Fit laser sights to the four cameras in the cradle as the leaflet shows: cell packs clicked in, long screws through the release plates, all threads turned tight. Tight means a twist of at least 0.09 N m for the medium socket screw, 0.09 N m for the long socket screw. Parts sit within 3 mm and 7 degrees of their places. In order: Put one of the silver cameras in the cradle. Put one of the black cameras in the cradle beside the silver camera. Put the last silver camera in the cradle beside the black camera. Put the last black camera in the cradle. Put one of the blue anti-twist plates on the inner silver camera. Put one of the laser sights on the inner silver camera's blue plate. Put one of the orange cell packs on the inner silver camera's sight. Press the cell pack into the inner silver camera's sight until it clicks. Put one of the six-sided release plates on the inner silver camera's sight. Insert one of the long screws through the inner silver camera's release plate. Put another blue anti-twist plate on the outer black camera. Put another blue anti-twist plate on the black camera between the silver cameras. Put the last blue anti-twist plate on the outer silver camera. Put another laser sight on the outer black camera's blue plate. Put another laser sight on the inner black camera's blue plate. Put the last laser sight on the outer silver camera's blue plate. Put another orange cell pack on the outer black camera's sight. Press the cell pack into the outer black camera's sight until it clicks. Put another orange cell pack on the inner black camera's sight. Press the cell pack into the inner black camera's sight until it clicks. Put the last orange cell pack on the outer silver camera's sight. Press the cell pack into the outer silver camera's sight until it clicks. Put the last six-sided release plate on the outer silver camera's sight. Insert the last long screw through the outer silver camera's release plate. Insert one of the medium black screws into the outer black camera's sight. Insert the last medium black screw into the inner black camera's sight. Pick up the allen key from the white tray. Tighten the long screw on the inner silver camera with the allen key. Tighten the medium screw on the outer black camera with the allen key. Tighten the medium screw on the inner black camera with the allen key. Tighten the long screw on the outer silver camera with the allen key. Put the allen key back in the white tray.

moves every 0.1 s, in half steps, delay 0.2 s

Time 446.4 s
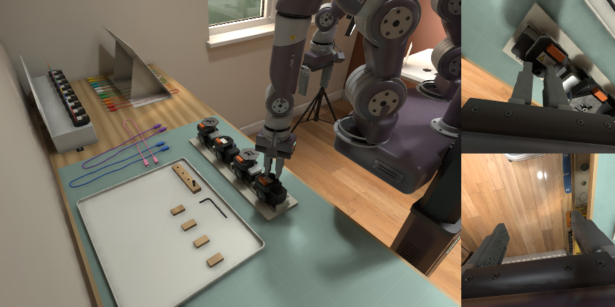C538 R570614481500600501418500443094e619507466 L531639403503600500410503543020e541513402

hold
L502478500
L500456500
L490448503
L475454505
L457476509502498500500
L436500512502498502503
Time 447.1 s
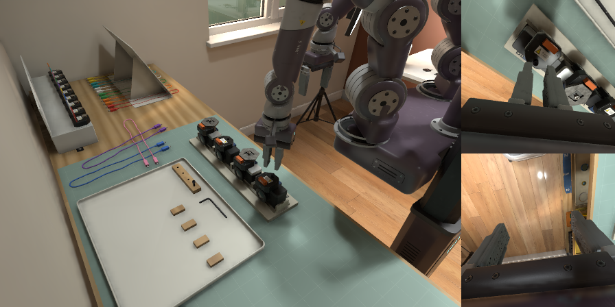C538 R570613481500600501418500443094e619507466 L529630403503600500410503543020e548507402

L416518514
L401524518
L395528519
L391528521500498504500
L393528521
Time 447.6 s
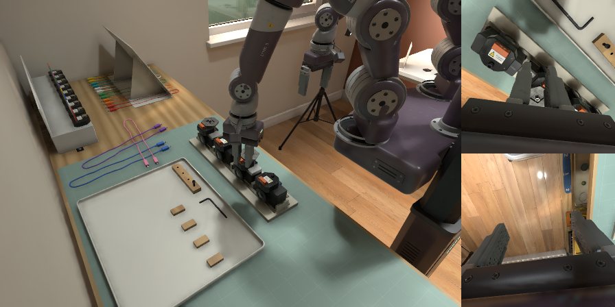C538 R570614481500600501418500443094e619507466 L507632407503600500409503542023e539512404

L397526520502500504500
L413524516502500504500
L428526511
L449538508
L467548506
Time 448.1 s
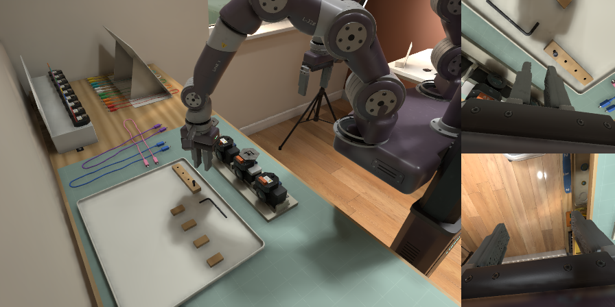C538 R570614481500600501418500443094e619507466 L479640413502600500409501541023e521526407

L483544504
L496532500
L502516498
hold
hold
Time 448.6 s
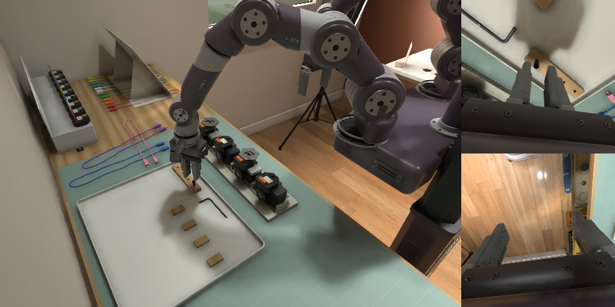C538 R570614481500600501418500443094e619507466 L472651414501600500409501541023e513538408

hold
L504510500
L506522501500498502500
L506522501
L504516500
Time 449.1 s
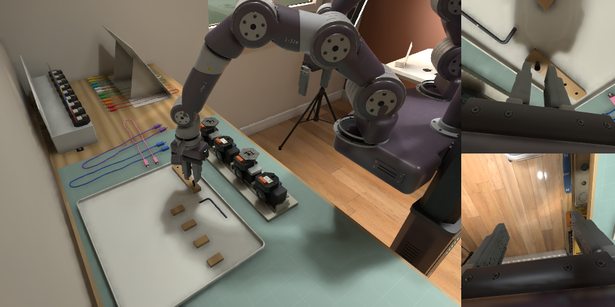C538 R570614481500600501418500443094e619507466 L473653414501600500409500541023e513539408

L502508500
L504500500500500500477
hold
L502498498
hold
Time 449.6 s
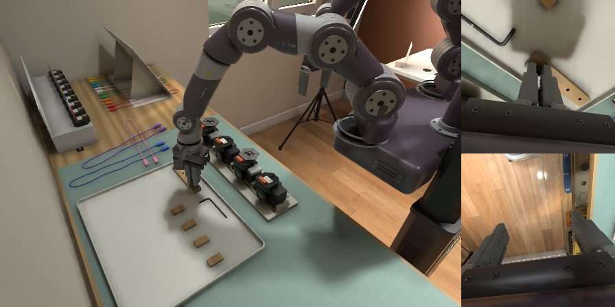C538 R570614481500600501418500443094e619507466 L473657414500600500409500540009e512542409

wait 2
L502494500
L502472500
L502446500
L506428503
L511422507
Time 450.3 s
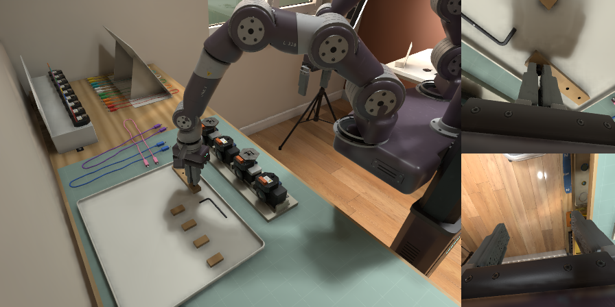C538 R570614481500600501418500443094e619507466 L473654414500600500409500540009e513540408

L521428525
L533440544500502498500
L549450564
L561454582
L568454589
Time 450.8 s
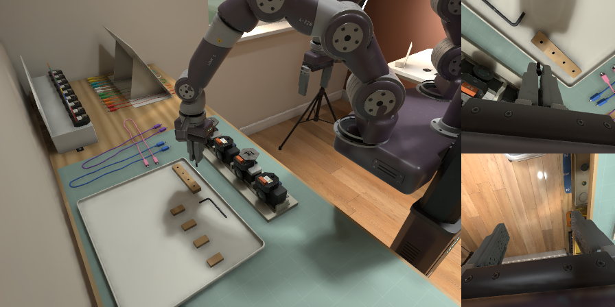C538 R570614481500600501418500443094e619507466 L477636420500600500409500541009e522526411

L568456587502502498500
L559464576
L549476562
L537504547
L528532534
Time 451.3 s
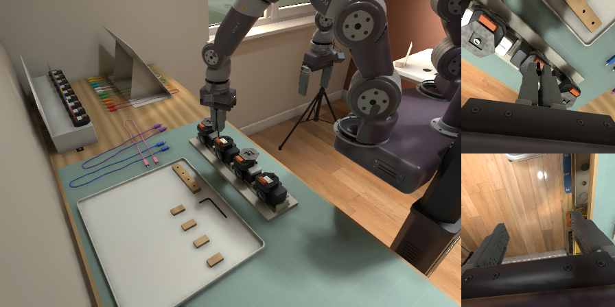C538 R570614481500600501418500443094e619507466 L493624442499600500409499542009e536515422

L516540518500502500500
L505534505
L504518500
hold
L504498498
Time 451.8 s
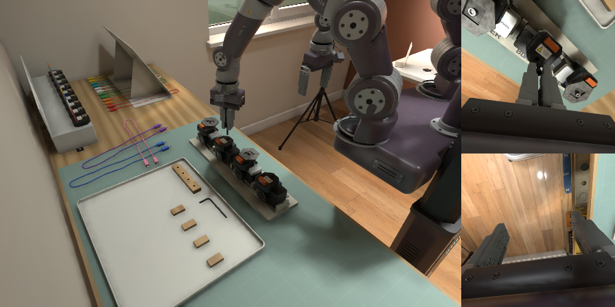C538 R570614481500600500418500443094e619507466 L499631450500600500410500543009e535519427

hold
hold
L502502500498498500500
L504506498496498500500
L504508498
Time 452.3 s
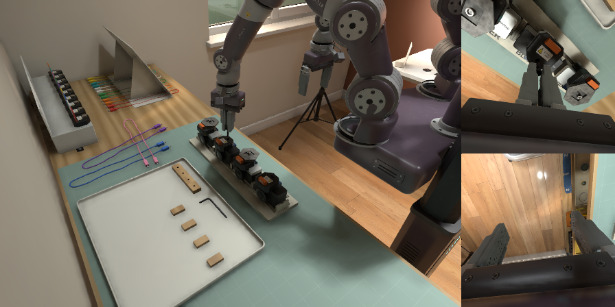C538 R570614481500600501418500443094e619507466 L499632450500600500410500543009e535519428

L504508498
L502508498
L502508500
L502508500
L502510500
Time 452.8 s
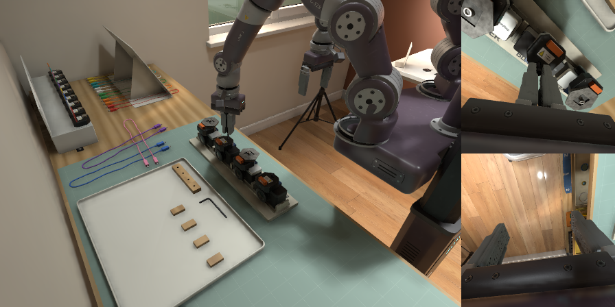C538 R570614481500600501418500443094e619507466 L499634449501600498409501542009e534521429

L502510498
L504508498
L504504500
L504504500
L502504498
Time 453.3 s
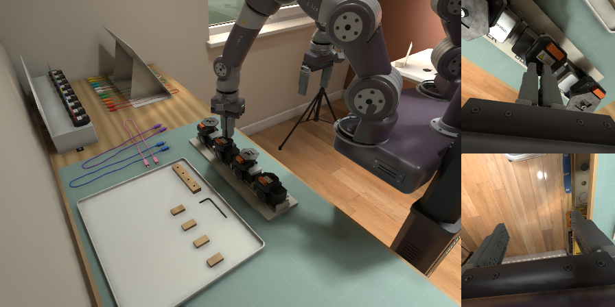C538 R570614481500600501418500443094e619507466 L499638449500600498409501542009e532523429

L502502498
L502500500
hold
hold
L502496498500500500511
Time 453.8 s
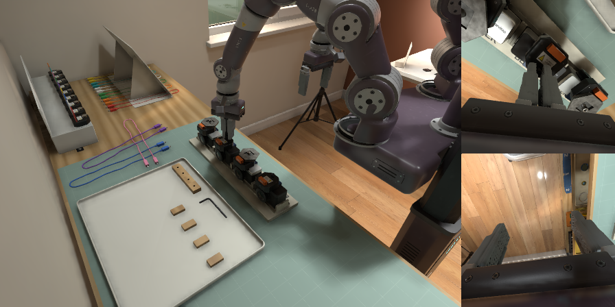C538 R570614481500600501418500443094e619507466 L499639449500600498409501542009e532524430

hold
L502498500
hold
hold
hold
L504472498
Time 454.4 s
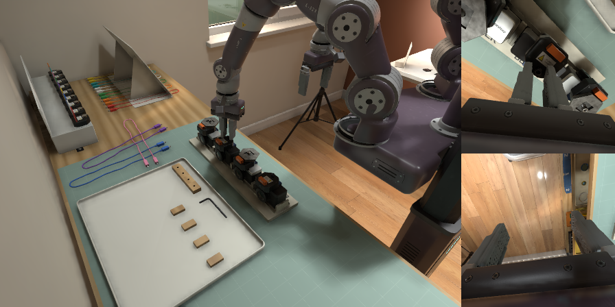C538 R570614481500600501418500443094e619507466 L499639449501600498409501542020e532524430

L504444498
L503428492500496500500
L498426480500490500500
L495452455500476500500
L490488430500462500500
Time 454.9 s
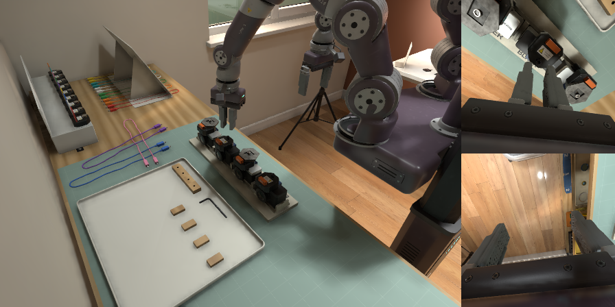C538 R570614481500600500418500443094e619507466 L499627448500600499408501540020e536517427

L485520410500450500500
L482538397500440500497
L485548389500436500500
L484550383500434502500
L485548387498436502500
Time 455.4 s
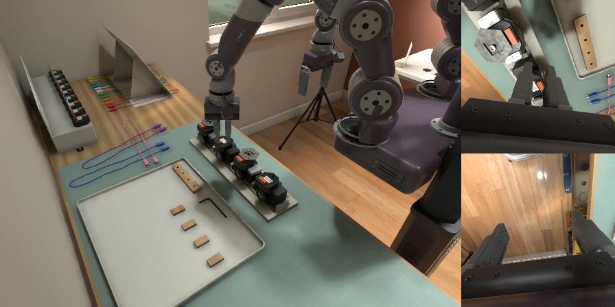C538 R570614481500600500418500443094e619507466 L495628429501600500400501503020e535515415

L486548398498442502500
L490556418498454502500
L493566439498466502500
L498566466498480500500
L500562484
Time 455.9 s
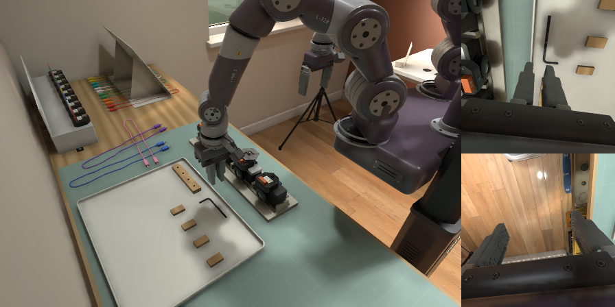C538 R570614481500600501418500443094e619507466 L490644400501600501415501447017e524524400

L501550494500498502500
L502538498
L504520500
hold
hold
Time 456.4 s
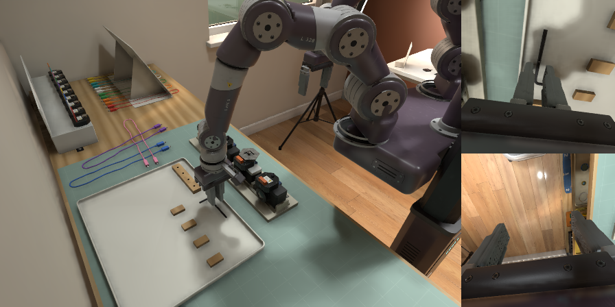C538 R570614481500600500418500443094e619507466 L490658396501600501419501442017e517536397

hold
L500512500498500500500
L500526500498498500500
L502526500
L502518500
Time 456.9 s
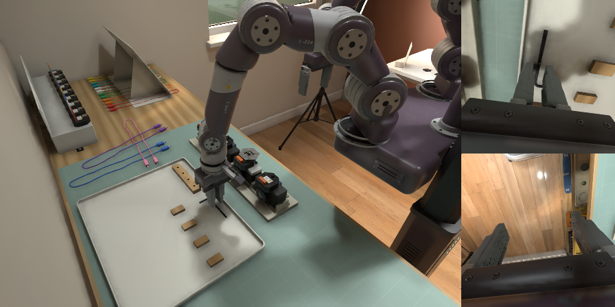C538 R570614481500600501418500443094e619507466 L490661397501600500419500442017e516538397

L502508500
hold
hold
hold
L502500500
L502498500500500500483
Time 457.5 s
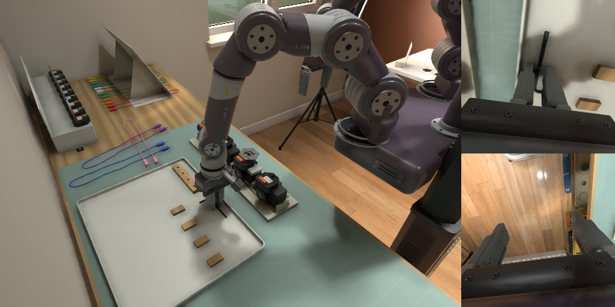C538 R570614481500600501418500443094e619507466 L489664397500600500419500441017e514541397

hold
hold
hold
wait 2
R500500500500500502460 L504494500
R488510499503504508460 L504474500
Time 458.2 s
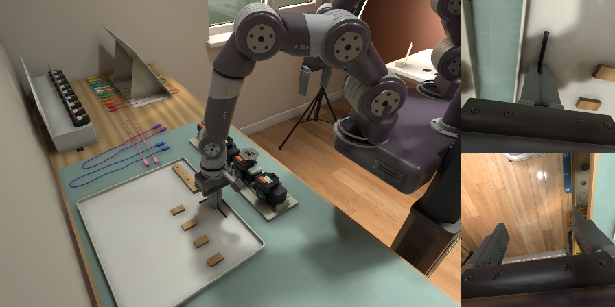C538 R570614481500600501418500443094e619507466 L489664397500600500419500441005e514541397

R472522495506508519460 L502450498
R461530493507510527500 L502428498
R451534492506512533460 L504416502500502500500
R443534489505514539465 L508412517500506500500
R437530486505514543500 L512416532500508498500
